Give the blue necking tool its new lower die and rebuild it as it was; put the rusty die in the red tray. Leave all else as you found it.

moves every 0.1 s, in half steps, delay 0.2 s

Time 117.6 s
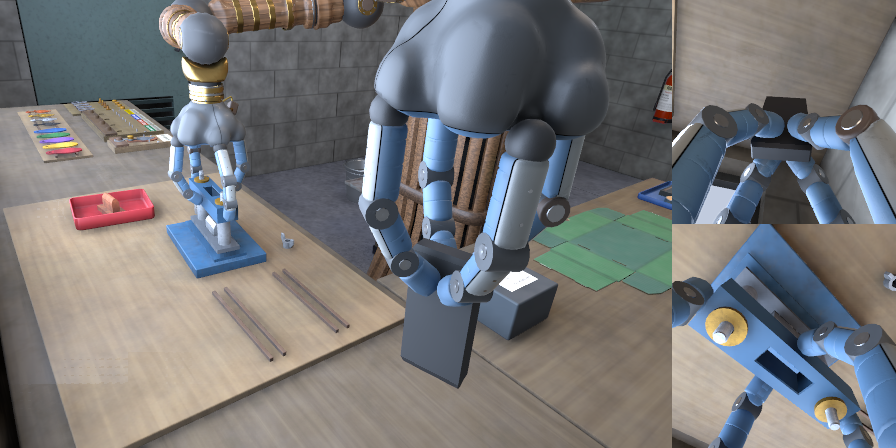C526 R447589464500600500554500416162t500411678i529502680m500592679r472502678e416519565 L525539322500600501599500515017t500518678i517503677m496482678r481496677e520485425

R500480504t500494500i516499499m500508500r484499500 Lt497484490
R502458504t500489500i526499499m500513500r474499500 Lt497484490
R502446504t500490501i533499500m500515500r466499501 Lt497484490
R502446504t500490501i535499500m500510500r463499500e500470491 Lt497484491
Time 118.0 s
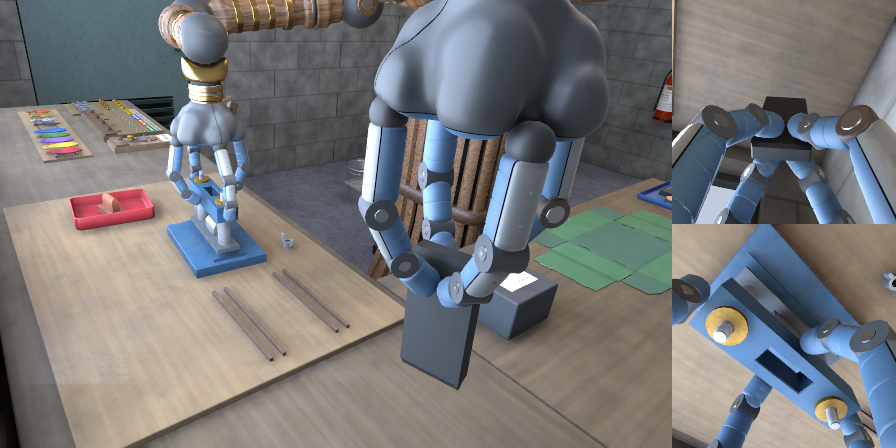C526 R447587464500600500554500416172t500406678i538501678m500597679r463501678e416517565 L525539322500600501599500515017t500518678i517503677m496482678r481496677e520485426

R500462504t500493501i536499500r462499500 Lt497484491
R500484504t500494500i533500500r466499499 Lt497484491
Ri525500500r476500500 Lt497484490
Rt500497500 Lt497484490
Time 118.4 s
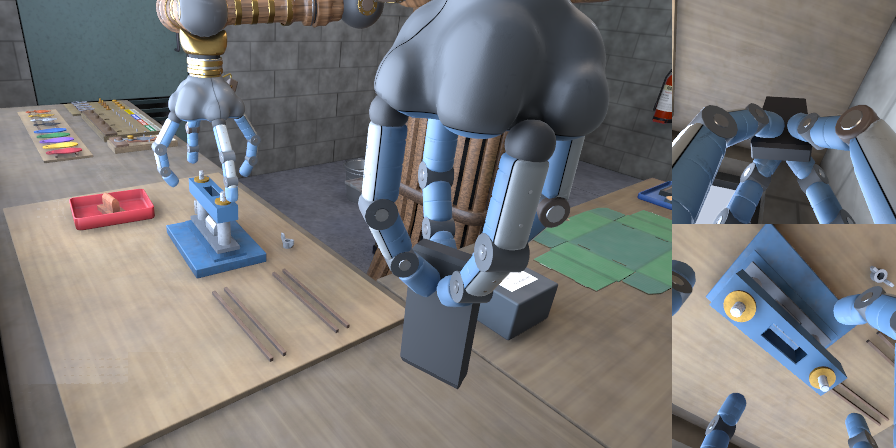C526 R447578464500600500554500416195t500393679i580500679m500610679r419500679e416512564 L525539322500600501599500515017t500518678i517503677m496482678r481496677e520485425

R502498504t500501500i499500500m500498500r501500500 Lt497484490
R501488506500502500500t500518500i490500500m500493500r511500500 Lt497484491
R499476512500504500500t500517500i489500500m500488500r511500500 Lt497484491
R488476532500514500500t500513500i489500500m500488500r511500500 Lt497484491
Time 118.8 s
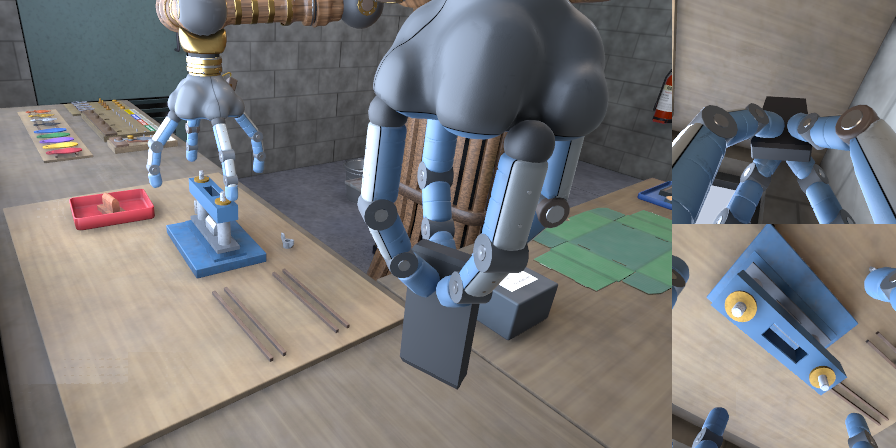C526 R447577465500600500554500416195t500391679i596500679m500609679r404500679e416512565 L525539322500600501599500515017t500518678i517503677m496482678r481496677e520485426

R473486556500524500500t500506500i489500500m500488500r511500500 Lt497484490
R465496573500532500500t500505500i489500500m500488500r512500500e478506567 Lt497484490
R464502580500536500500t500506500i489500500m500488500r512500500e479506574 Lt497484490
R464506580500536500500t500507500i489500500m500488500r512500500e481508575 Lt497484491
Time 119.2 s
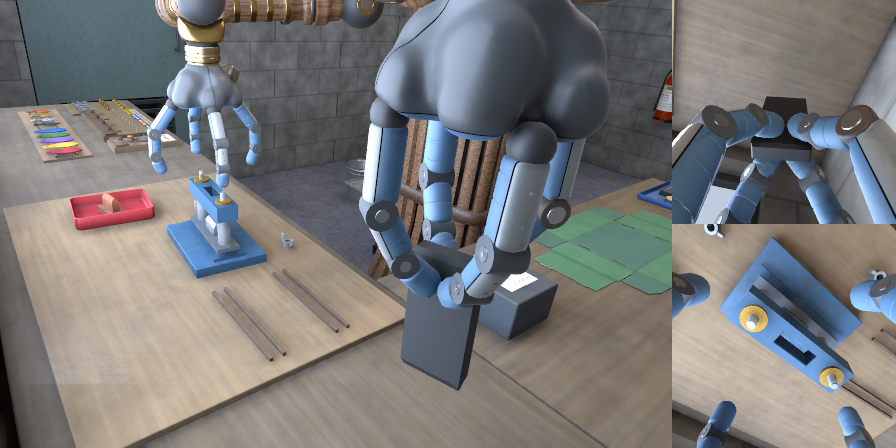C526 R443574473500600500542500409164t500409679i581500679m500593679r418500679e412512575 L525539322500600501599500515017t500518678i517503677m496482678r481496677e520484426

R464508580502534499500t500509500i488500500m500488500r512500500e485512573 Lt497484491
R465512578502534499500t500509500i488500500m500488500r512500500e489516576 Lt497484491
R465518578502536499500t500509500i488500500m500488500r512500500e492516574 Lt497484490
R470526569502532499500t500509500i488500500m500488500r512500500 Lt497484490
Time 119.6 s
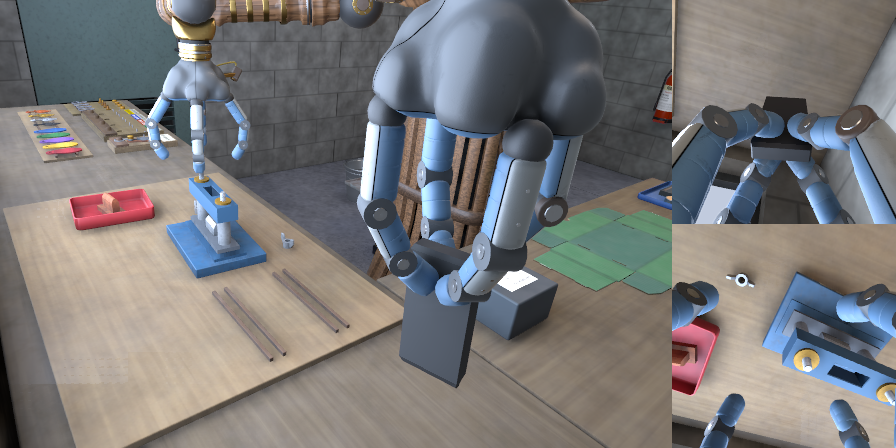C526 R435576490500600500516500401140t500419679i568500679m500579679r433500679e408514593 L525539322500600501599500515017t500518678i517503677m496482678r481496677e520485425

R475534556502526499500t500509500i488500500m500488500r512500500 Lt497484490
R485550535502516499500t500511500i487500500m500488500r512500500 Lt497484491
R495568513500506500500t500512500i487500500m500488500r513500500 Lt497484491
R502584504t500512500i493500500m500488500r506500500e508544498 Lt497484491
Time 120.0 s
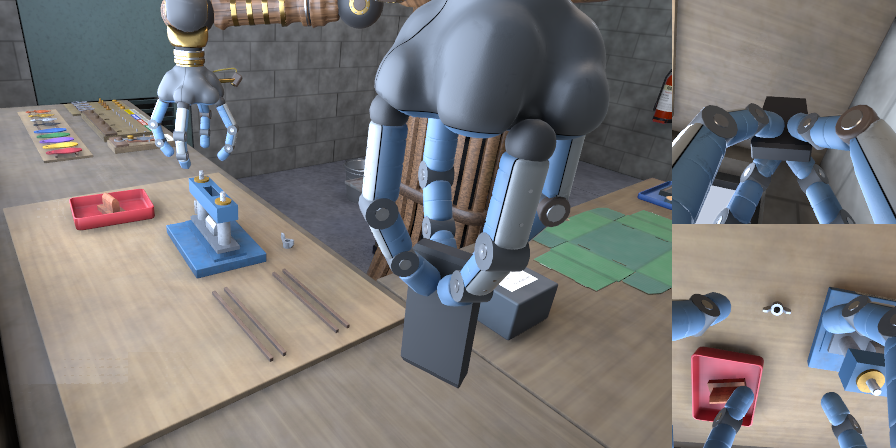C526 R429583503500600500493500400114t500430679i554500679m500564679r447500679e408519606 L525539322500600501599500515017t500518678i517503677m496482678r481496677e520485425

R501590502t500513500i494500500m500488500r506500500e509544496 Lt497484490
R502574504t500513500i496500500m500488500r504500500e508538498 Lt497484490
R502548504t500513500m500489500 Lt497484490
R502524504t500507500m500495500 Lt497484491
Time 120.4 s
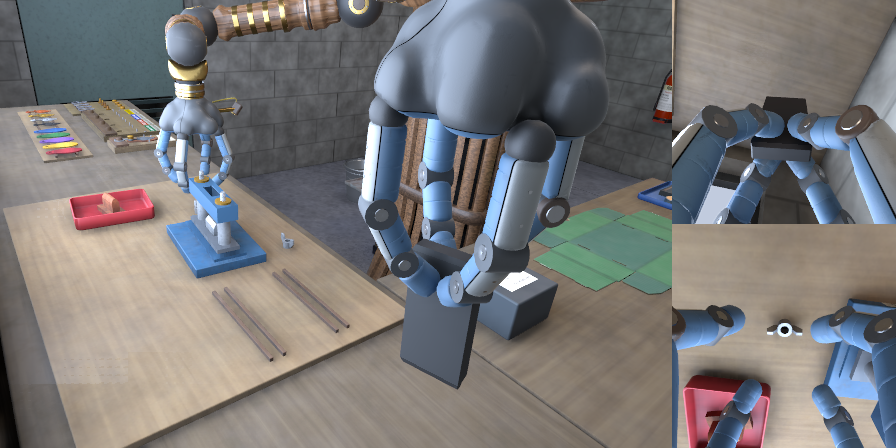C526 R429601504501600501492501400084t500446679i544500679m500550679r456500679e410529607 L525539322500600501599500515017t500518678i517503677m496482678r481496677e520485425

R502512504t500506500m500496500 Lt497484491
Rt500504498i495500498m500495498r505500498 Lt497484491
Rt500503500i500500499m500498500r500500499 Lt497484490
Rt500501500i501500500r499500500 Lt497484490
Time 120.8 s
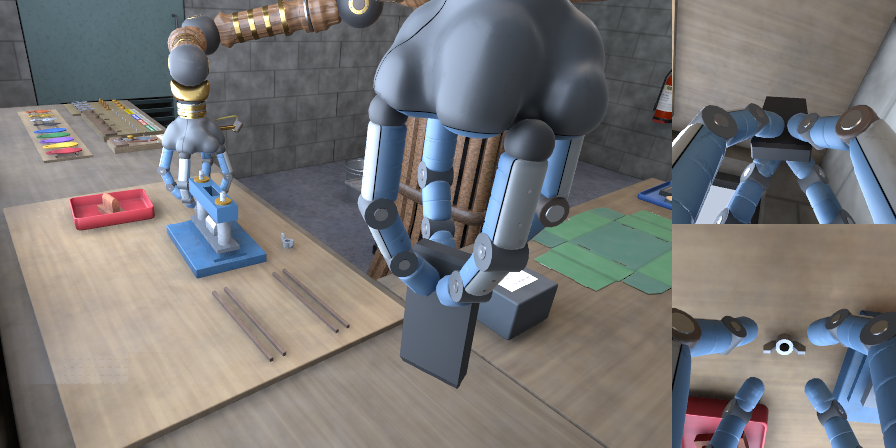C526 R429607504500600500492500400066t500457679i541500679m500542679r459500679e411531607 L525539322500600501599500515017t500518678i517503677m496482678r481496677e520485425

Lt497484490
R500500504t500501500i500500501r499500501 Lt497484491
R499514503500502500500t500507500i494500500m500494500r506500500 Lt497484491
R501532502500506500500t500512500i488500500m500488500r512500500 Lt497484491
R501536502500506500500t500512500i488500500m500488500r512500500 Lt497484490
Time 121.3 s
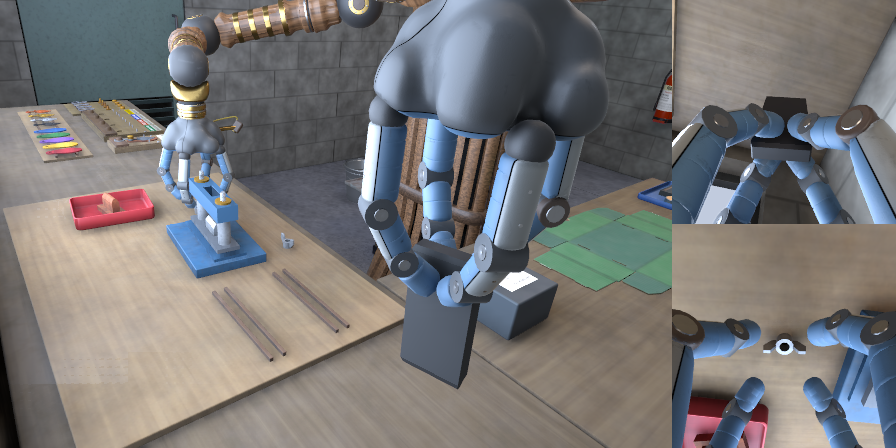C526 R429607504500600500492500400062t500459679i541500679m500541679r459500679e411532607 L525539322500600501599500515017t500518678i517503677m496482678r481496677e520485425

R501528502t500513500i488500500m500487500r512500500 Lt497484490
R502514504t500513500i487500500m500487500r513500500 Lt497484490
R502504504498500501500t500513500i487500500m500487500r513500500 Lt497484491
Rt500506499i492500499m500492499r511500499 Lt497484491
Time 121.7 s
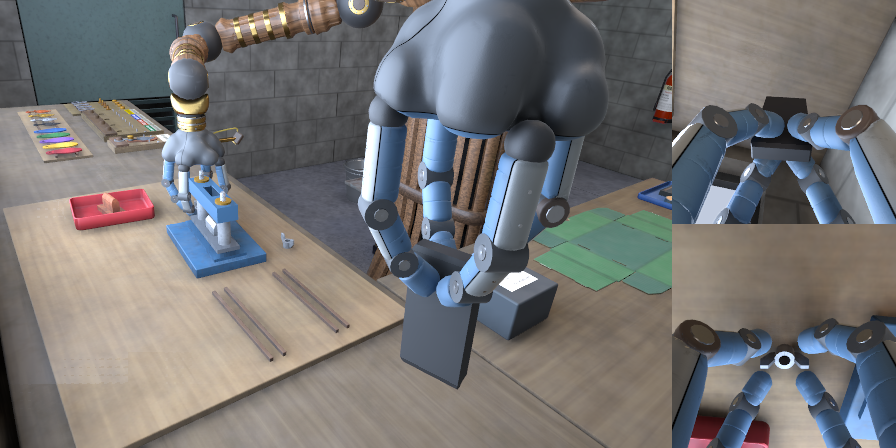C526 R429614503500600501489501401032t500475679i527500679m500527679r473500679e412535606 L525539322500600501599500515017t500518678i517503677m496482678r481496677e520485425

Rt500504499i493500499m500493499r507500499 Lt497484491
Rt500503498i496500498m501495497r503500498 Lt497484490
Rt500506497i492500495m501491495r506500496 Lt497484490
R500492504t500507496i491500494m501490494r507500495 Lt497484490
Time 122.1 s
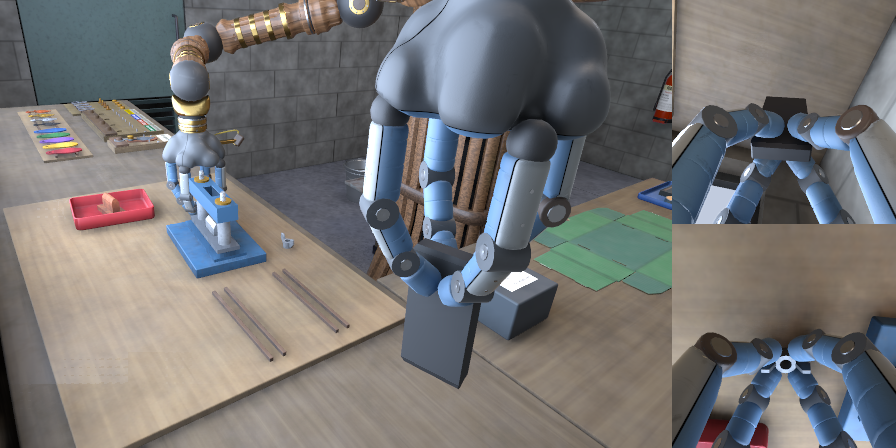C526 R429614503500600500489500401016t500483679i519500680m499519680r483500680e412536607 L525539322500600501599500515017t500518678i517503677m496482678r481496677e520485425

R500474504 Lt497484491
R503446501500502500500t500506497i492500496e491470491 Lt497484491
R506420495e489456481 Lt497484491
R511406480500504500500e489454467 Lt497484490
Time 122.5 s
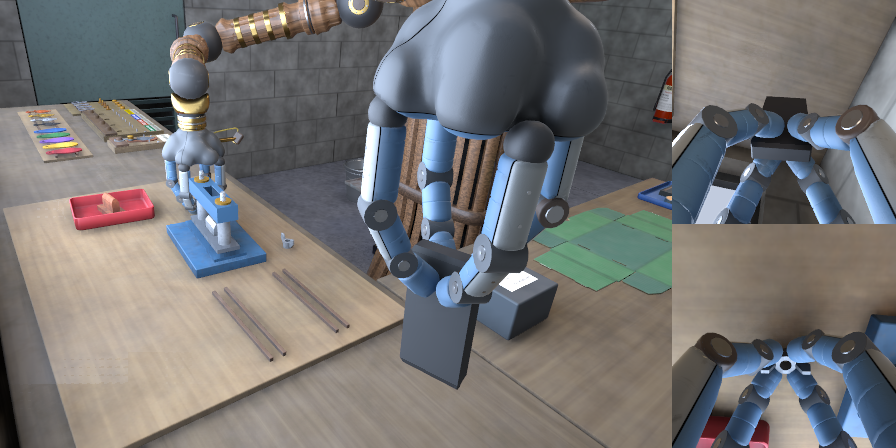C526 R429612503500600500489500401014t500484678i518500678m500518679r484500678e412535607 L525539322500600501599500515017t500518678i517503677m496482678r481496677e520485425

R515402465500506500500e493456451 Lt497484490
R521408451500506500500e496454434 Lt497484490
R524414438500506500500 Lt497484491
R527426430500506500500 Lt497484491
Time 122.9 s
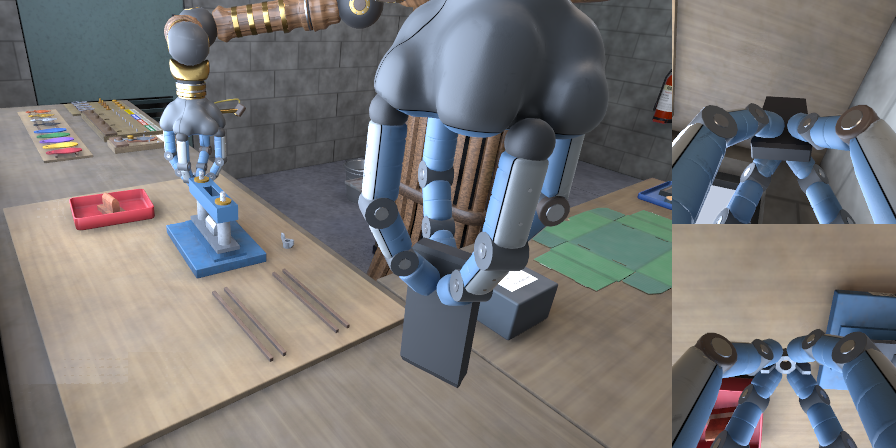C526 R431590497500600500485500401014t500484679i518500679m500518679r484500678e409522598 L525539322500600501599500515017t500518678i517503677m496482678r481496677e520485425

R532440426500506500500 Lt497484491
R526464442500506500500e512478431 Lt497484490
R517488466500504500500 Lt497484490
R509498485 Lt497484490
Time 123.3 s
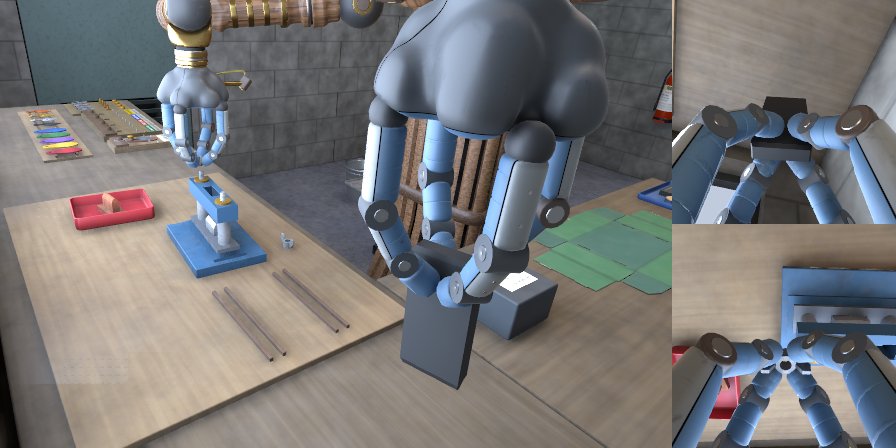C526 R437576481500600500480500402014t500484679i518500679m500518679r484500678e411515580 L525539322500600501599500515017t500518678i517503677m496482678r481496677e520485425

R503500497 Lt497484491
Lt497484491
Lt497484491
Lt497484490
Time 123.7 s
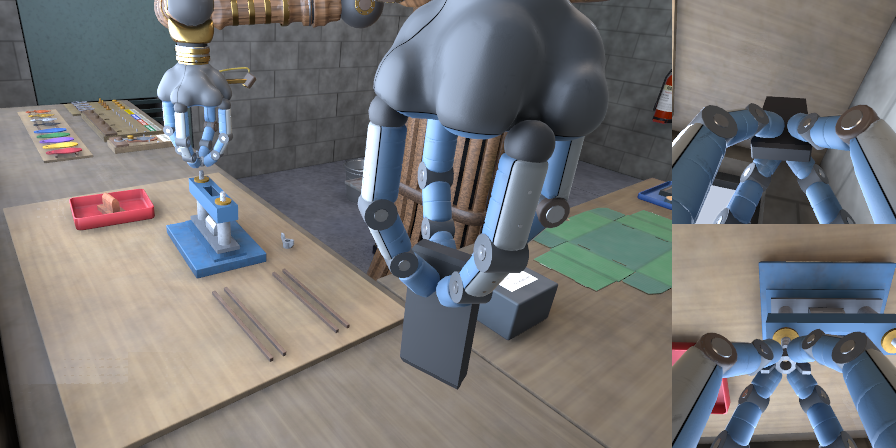C526 R439575477500600501479501402014t500484679i518500679m500518679r484500678e411514578 L525539322500600501599500515017t500518678i517503677m496482678r481496677e520485426

Lt497484490
Lt497484490
R502508504 Lt497484491
R502520504498502501500 Lt497484491
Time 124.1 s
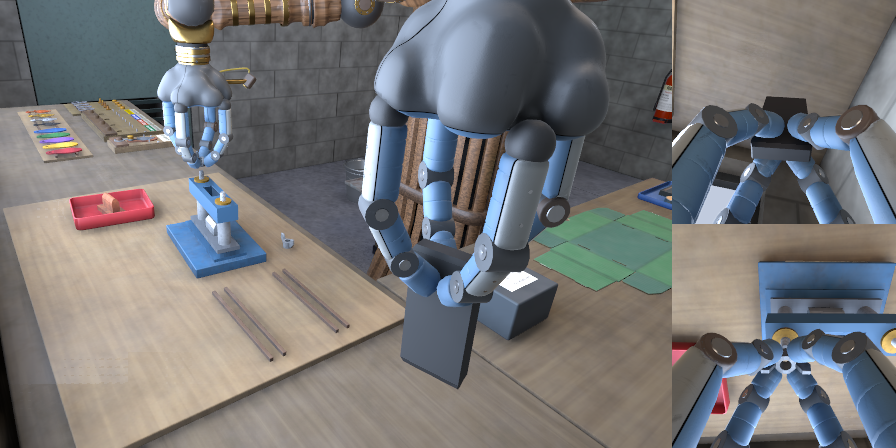C526 R439575477500600500479500402014t500484679i518500679m500518679r484500678e411514578 L525539322500600501599500515017t500518678i517503677m496482678r481496677e520485425

R502526504r505500498 Lt497484491
R500524504 Lt497484490
R499516503 Lt497484490
R499506503 Lt497484490
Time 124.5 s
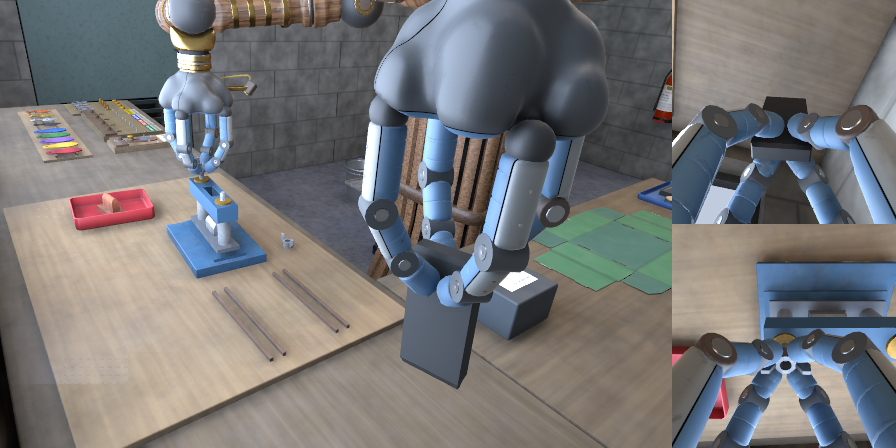C526 R439579477500600500478500402014t500484679i518500679m500518679r484500678e412517578 L525539322500600501599500515017t500518678i517503677m496482678r481496677e520485425

Lt497484491
Lt497484491
Rm501493497 Lt497484491
R499502503t500503499i497500499m500497499r502500499 Lt497484490
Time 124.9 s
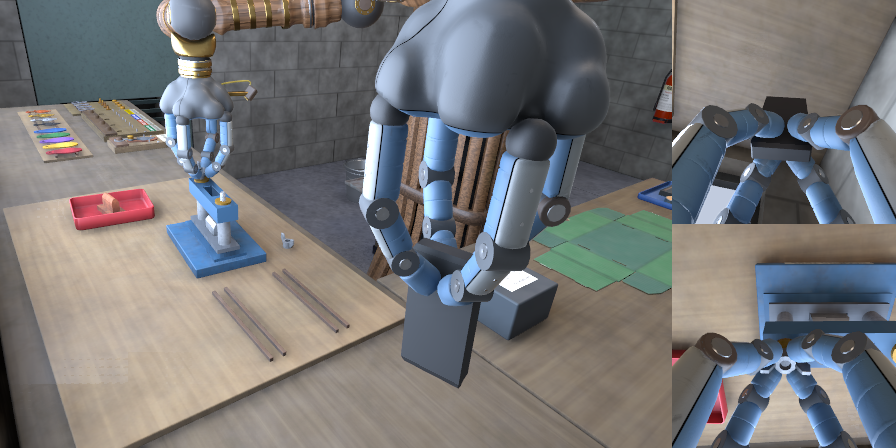C526 R439581477500600500478500402014t500484679i518499678m500518678r484499678e412518578 L525539322500600501599500515017t500518678i517503677m496482678r481496677e520485425

R499500503t500499500i501500500m500501500r499500500 Lt497484490
R497500493 Lt497484490
R494498478499498498500t500498500i502500500m500502500r498500500 Lt497484491
R499496474t500500499i502501499m500503500r497500500 Lt497484491
R504496476t500502497i503501499m500505500r495500500e508492470 Lt497484491
R512496474t500498496i509502499m500510500r490500500 Lt497484490
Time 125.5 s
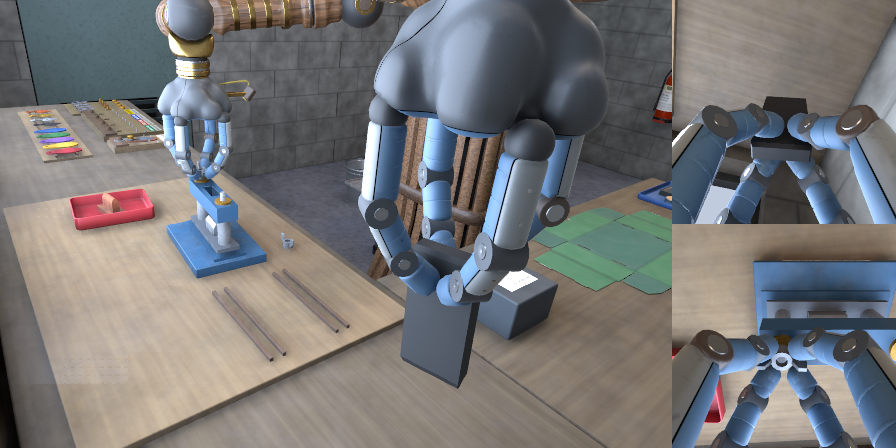C526 R439581475501600500479500402025t500475682i521498679m500519678r482499678e413518575 L525539322500600501599500515017t500518678i517503677m496482678r481496677e520485425

R520498471t500493496i517502500m500514501r486501501 Lt497484490
R520498467t500490495i518501501m500518501r482501501 Lt497484490
R512496464t500492494i515500501m500516501r484501501 Lt497484491
R495498465t500493495i508500501m500510500r489500500 Lt497484491
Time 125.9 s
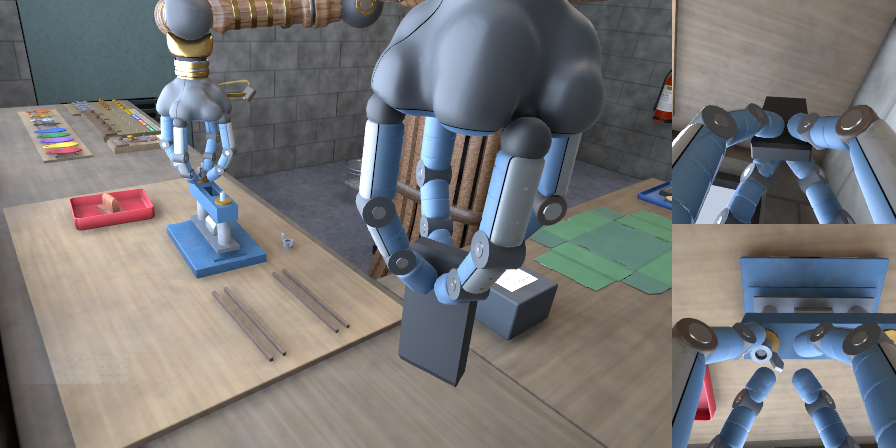C526 R441581469501600500479500402049t500462681i532500678m500530679r471500678e414517569 L525539322500600501599500515017t500518678i517503677m496482678r481496677e520485425

R477498464t500498500i503500500 Lt497484491
R460498481t500502502e507494481 Lt497484490
R451498503t500503503e498492501 Lt497484490
R453498528t500504501 Lt497484490
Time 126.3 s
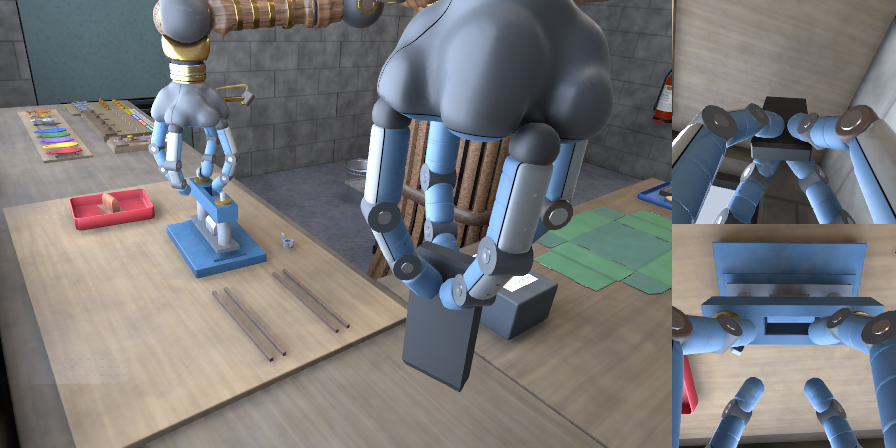C526 R440581461501600500479500402069t500454676i543500679m500542679r458500679e416517564 L525539322500600501599500515017t500518678i517503677m496482678r481496677e520485425

R470500549 Lt497484491
R498500558t500499501 Lt497484491
R526500552500500500500t500497502 Lt497484491
R546498529e498500505 Lt497484490
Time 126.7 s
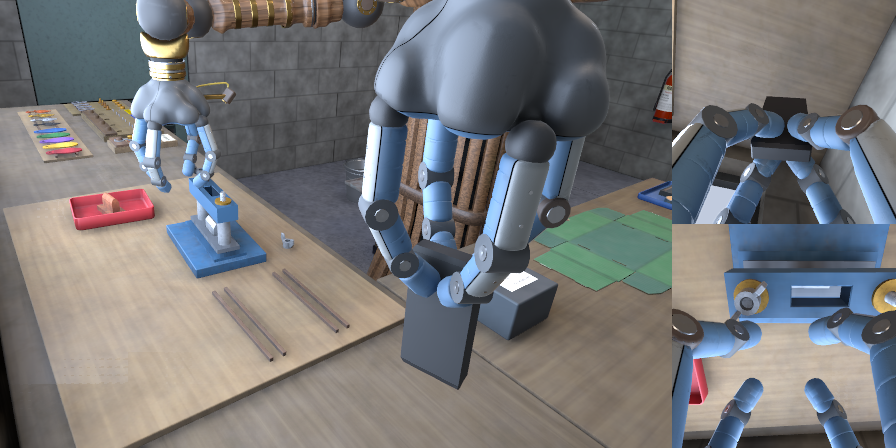C526 R431581467500600500479500402063t500460678i542500679m500543679r457500679e413517572 L525539322500600501599500515017t500518678i517503677m496482678r481496677e520485426

R554498504t500497501e506498480 Lt497484490
R546498475 Lt497484490
R527500454t500498500 Lt497484491
R500500452 Lt497484491
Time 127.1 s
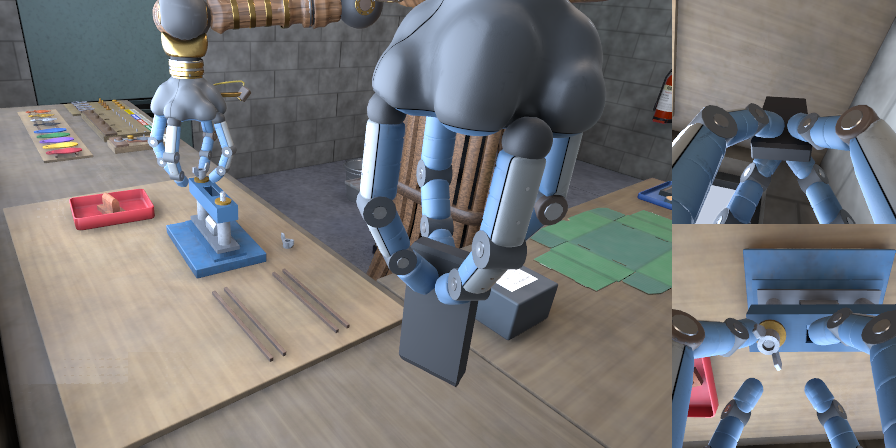C526 R440581471500600500479500402067t500456680i542500679m500543679r457500679e414517570 L525539322500600501599500515017t500518678i517503677m496482678r481496677e520485425

R472498458t500503499 Lt497484491
R454498481 Lt497484490
R447498509t500505498e495494509 Lt497484490
R455500536t500504499e486496533 Lt497484490
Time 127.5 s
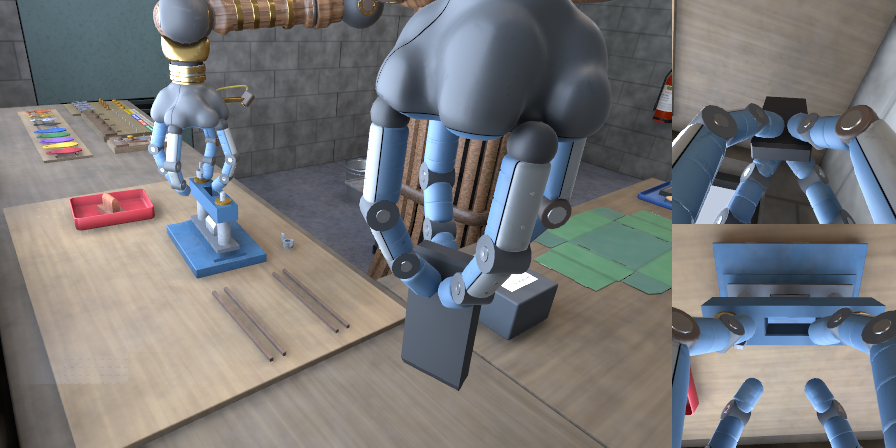C526 R438581460501600501479501402069t500454680i543500679m500543679r457500679e417517563 L525539322500600501599500515017t500518678i517503677m496482678r481496677e520485426

R474500554 Lt497484491
R503500556 Lt497484491
R532498547t500497501 Lt497484491
R550498523 Lt497484490
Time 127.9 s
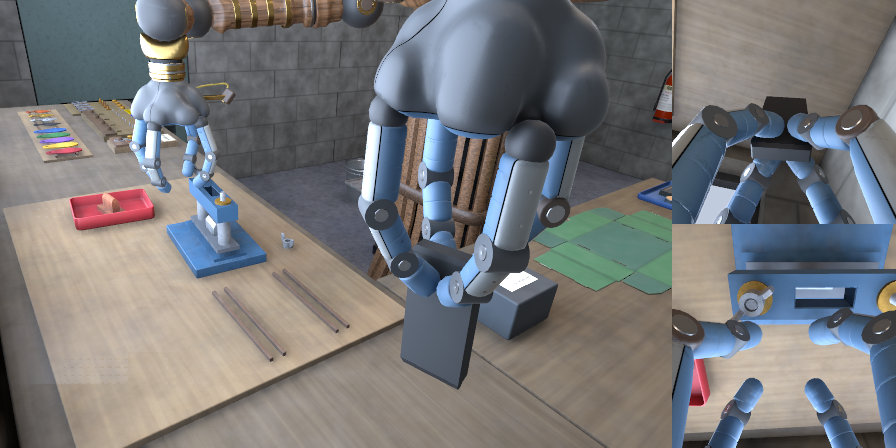C526 R431581468501600500478500402062t500461678i542500679m500543679r457500679e413517572 L525539322500600501599500515017t500518678i517503677m496482678r481496677e520485426

R556498497t500496501e509504476 Lt497484490
R544500471e516498453 Lt497484490
R522500452t500498500e520492442 Lt497484491
R494498452t500501499e518494452 Lt497484491
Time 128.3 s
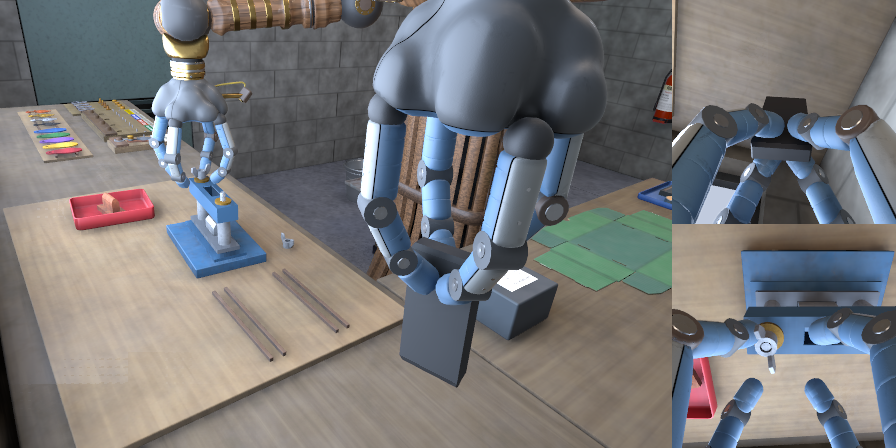C526 R441581470500600500479500402067t500456679i543500679m500543679r457500679e414517570 L525539322500600501599500515017t500518678i517503677m496482678r481496677e520485425

R467498462t500503499 Lt497484491
R449498486t500505499 Lt497484490
R447498513t500505499 Lt497484490
R459498541t500504499 Lt497484490
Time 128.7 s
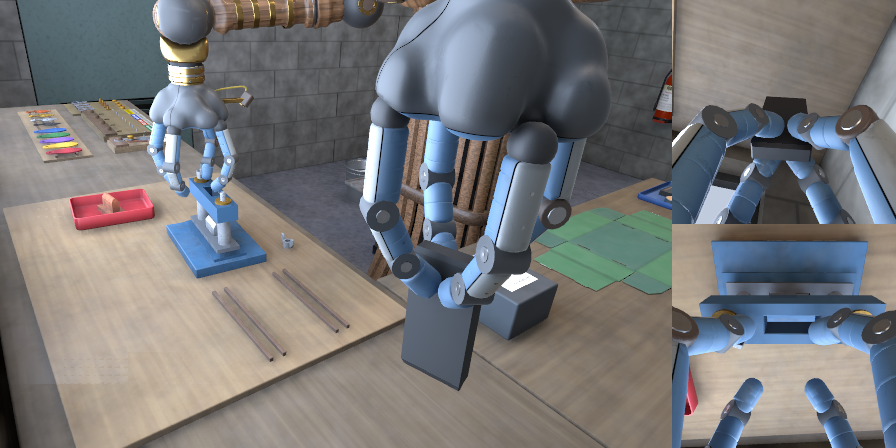C526 R439581461501600501479501402070t500453680i543500679m500543679r457500679e417516563 L525539322500600501599500515017t500518678i517503677m496482678r481496677e520485425

R482500557 Lt497484491
R511500557t500499500e486504542 Lt497484491
R538500544t500497501 Lt497484491
R551498516t500496501 Lt497484490
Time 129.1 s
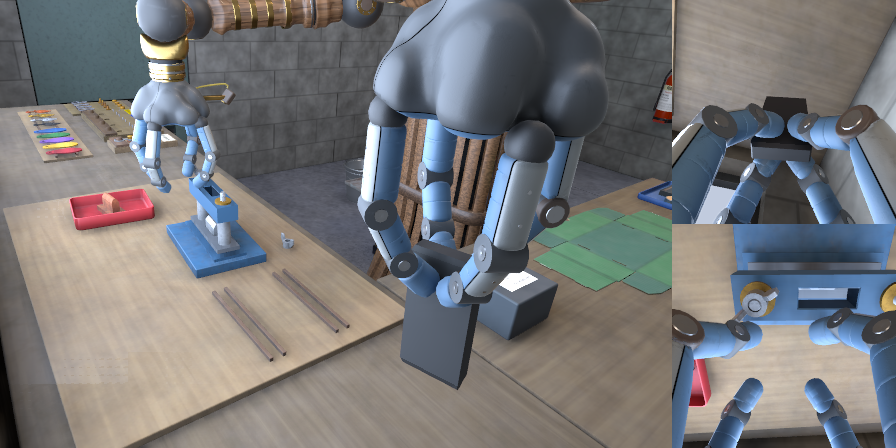C526 R431581468501600500478500402062t500461678i543500679m500543679r457500679e413517573 L525539322500600501599500515017t500518678i517503677m496482678r481496677e520485426

R554500488t500496501 Lt497484490
R540498466t500496501 Lt497484490
R517498450 Lt497484491
R487498453e518492452 Lt497484491
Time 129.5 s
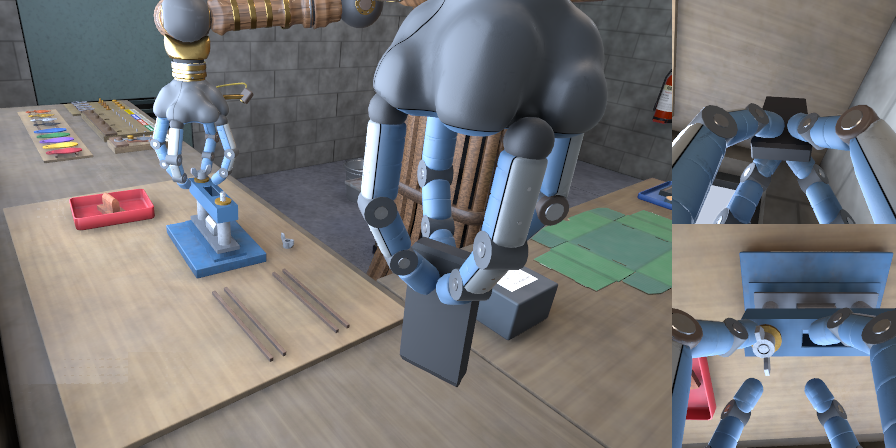C526 R441582470500600500479500402068t500456679i543500679m500543679r457500679e414518569 L525539322500600501599500515017t500518678i517503677m496482678r481496677e520485425

R463498467t500504499e511490471 Lt497484491
R448498493t500505499 Lt497484490
R447498520t500505499 Lt497484490
R463498543t500503500 Lt497484490
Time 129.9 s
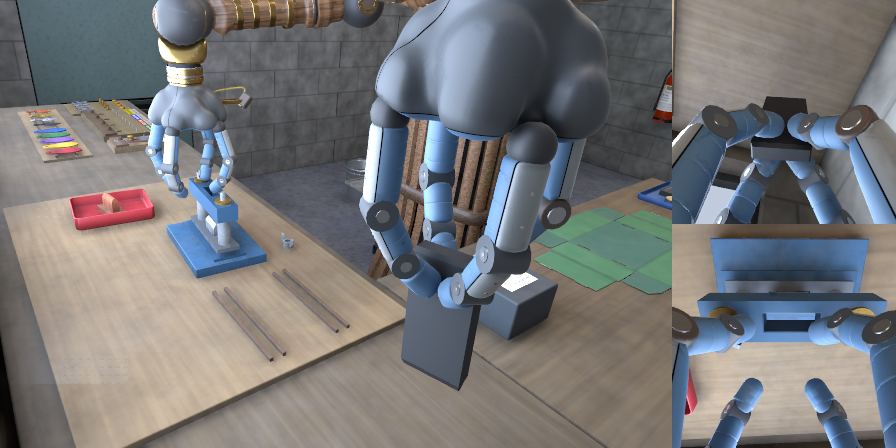C526 R437582460501600501479501402069t500455679i543500679m500543679r457500679e416516564 L525539322500600501599500515017t500518678i517503677m496482678r481496677e520485426

R489500558 Lt497484491
R518500553e487504539 Lt497484491
R542500538t500497501 Lt497484491
R552498512t500496501 Lt497484490
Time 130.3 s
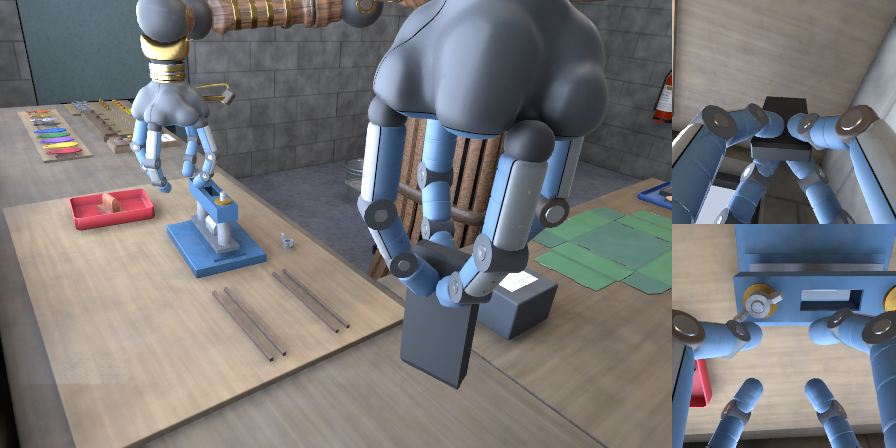C526 R431582469501600500479500402062t500461678i543500679m500543679r457500679e413517573 L525539322500600501599500515017t500518678i517503677m496482678r481496677e520484426

R552500485t500496501 Lt497484490
R537498465t500496500 Lt497484490
R513498457 Lt497484491
R491498460t500502499 Lt497484491
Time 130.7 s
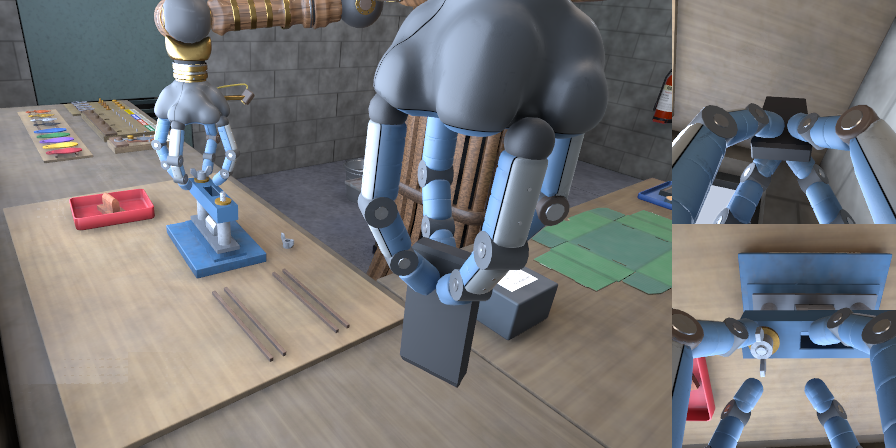C526 R442582469500600500479500402068t500455680i543500679m500543679r457500679e415518569 L525539322500600501599500515017t500518678i517503677m496482678r481496677e520485425

R479498472t500504499e510492473 Lt497484491
R471498485t500506499 Lt497484490
R470498496t500507498 Lt497484490
R473498504t500507498 Lt497484490
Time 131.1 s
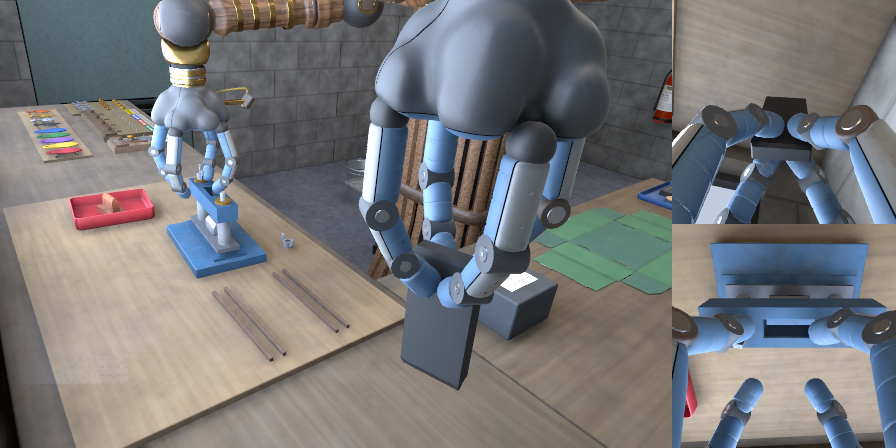C526 R439582461501600501479501402071t500452680i543500679m500543679r457500679e417517563 L525539322500600501599500515017t500518678i517503677m496482678r481496677e520485426

R475498507t500506498 Lt497484491
R478498510 Lt497484491
R483500512t500501500 Lt497484491
Rt500499501 Lt497484490
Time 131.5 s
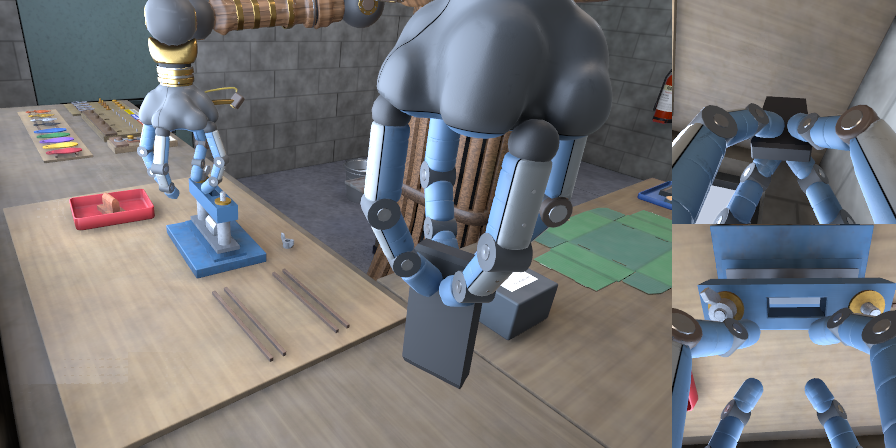C526 R435582460501600500478500402063t500461677i543500679m500543679r457500679e416517564 L525539322500600501599500515017t500518678i517503677m496482678r481496677e520485425

Rt500497501 Lt497484490
R493500508t500495502 Lt497484490
Rt500494502 Lt497484491
Rt500494502 Lt497484491
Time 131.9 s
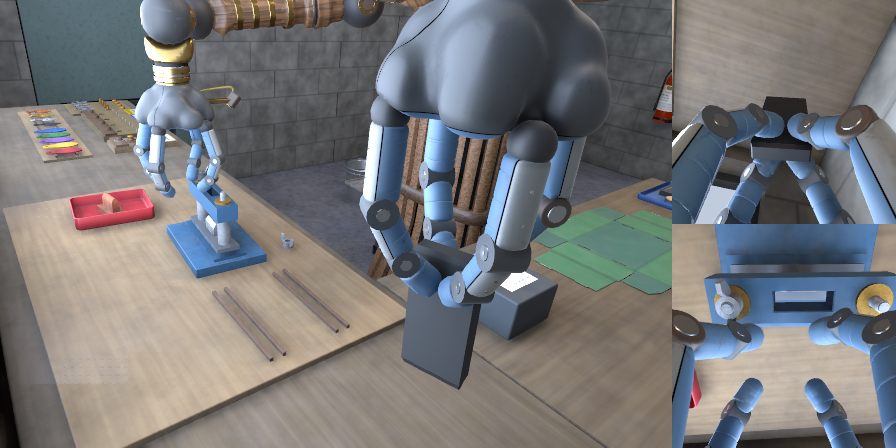C526 R434582461501600500478500403061t500462677i543500679m500543679r457500679e416517565 L525539322500600501599500515017t500518678i517503677m496482678r481496677e520485426

Rt500496502i499500500m500499500r501500500 Lt497484491
R502500508m500498500 Lt497484490
R514500507499494503500t500496502 Lt497484490
R527500510t500495502r501500500 Lt497484490
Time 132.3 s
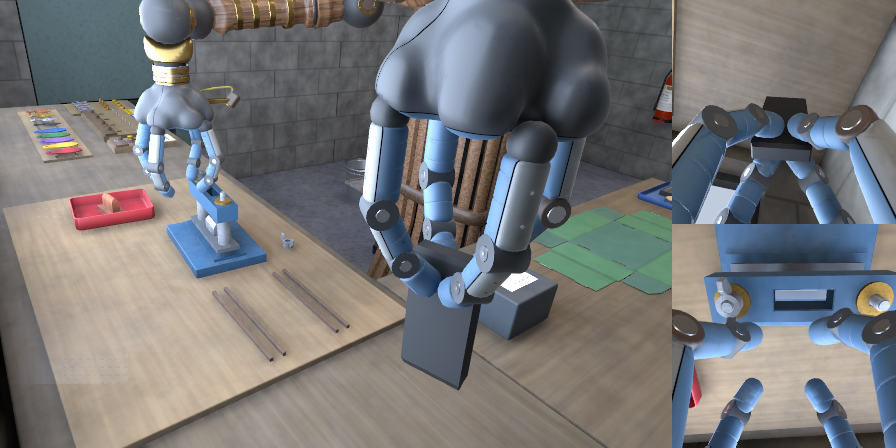C526 R434582461501600500478500403062t500461678i542500679m500543679r457500679e416517565 L525539322500600501599500515017t500518678i517503677m496482678r481496677e520485426

R536498516 Lt497484491
R527486516 Lt497484491
R516470510e499486498 Lt497484491
R523462512500498500500t500497500e500476491 Lt497484490
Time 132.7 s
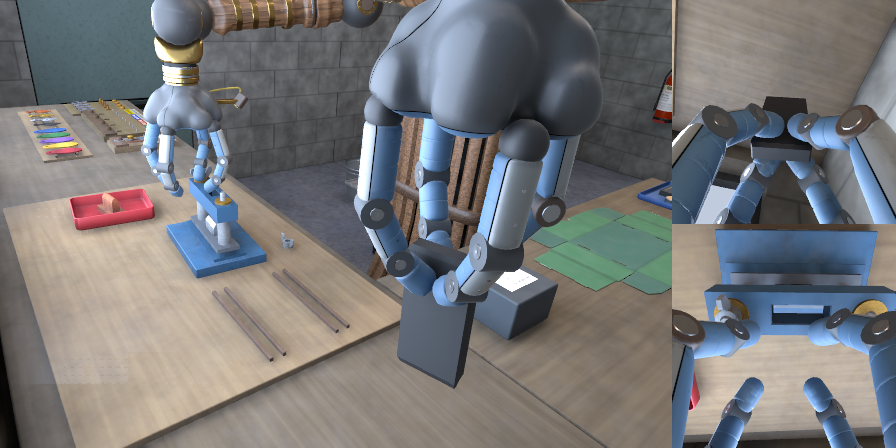C526 R439581463499600500480500402062t500460679i542500679m500541679r459500679e416517565 L524539322500600501599500515017t500518678i517503677m496482678r481496677e520485426

R546468514500496500500t500501499 Lt497484490
R572488518500494500500 Lt497484490
R593512521500492500500 Lt497484491
R602532521500492500500t500501500e512526479 Lt497484491
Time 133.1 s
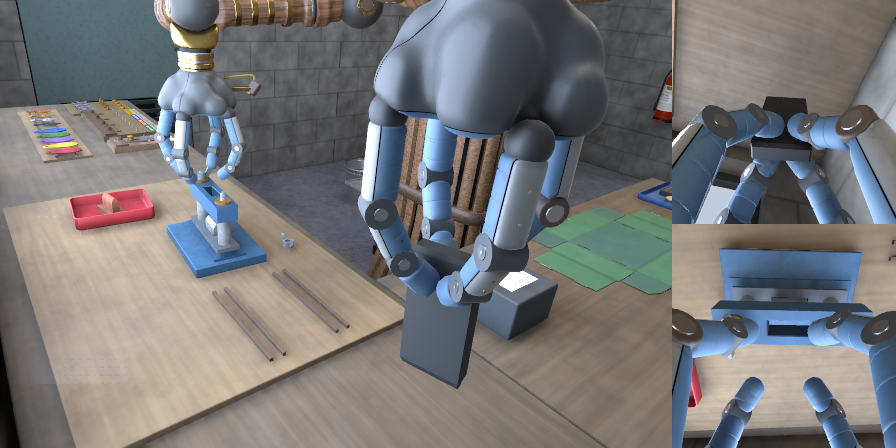C526 R447575465499600499482499402064t500458679i542500679m500541679r459500679e416514564 L525539322500600501599500515017t500518678i517503677m496482678r481496677e520485426

R599546523501492497500e514530478 Lt497484491
R591560522501492497500e519538474 Lt497484490
R582572520500492500500e520546476 Lt497484490
R565580516500492500500e518550483 Lt497484490
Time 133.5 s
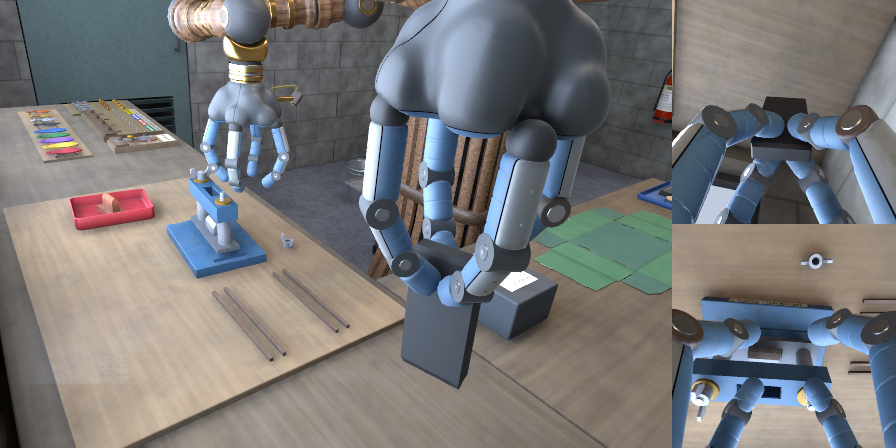C526 R469583468499600500488500401063t500459679i542500679m500541679r459500679e419520559 L525539322500600501599500515017t500518678i517503677m496482678r481496677e520485425

R550586512499494498500e520554486 Lt497484491
R530572508499496498500e515542493 Lt497484491
R514548507 Lt497484491
R504526505 Lt497484490
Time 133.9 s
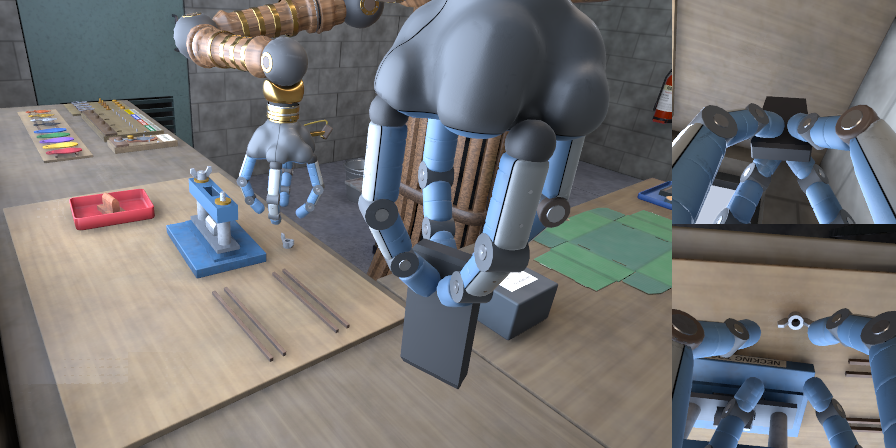C526 R481600471499600500493500400063t500459679i542500679m500541679r459500679e422528556 L525539322500600501599500515016t500518678i517503677m496482678r481496677e520485426

R502512504 Lt497484490
R500504504 Lt497484490
Lt497484491
Lt497484491
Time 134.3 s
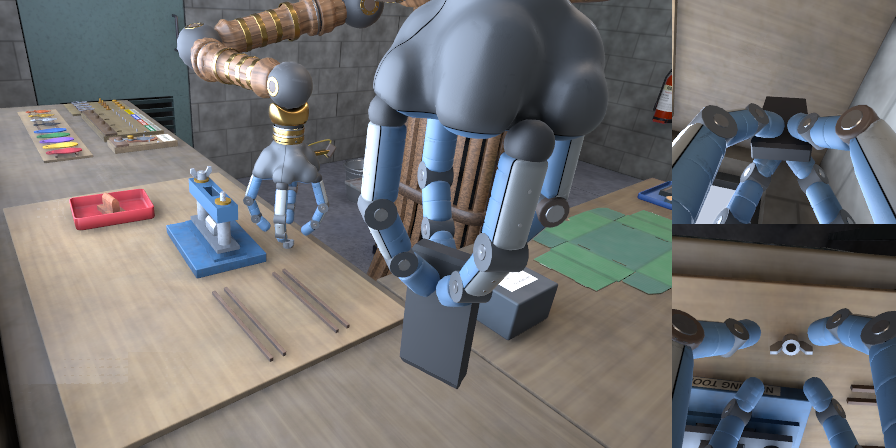C526 R483607471499600500494500400063t500459679i542500679m500541679r459500679e423533557 L525539322500600501599500515016t500518678i517503677m496482678r481496677e520485426

Lt497484491
R501500502t500501500i499500500m500499500 Lt497484490
R504512498t500507500i493500500m500493500r506500500 Lt497484490
R507530492t500512500i488500500m500488500r511500500 Lt497484490
R507532492500500500500t500512500i488500500m500488500r512500500 Lt497484491
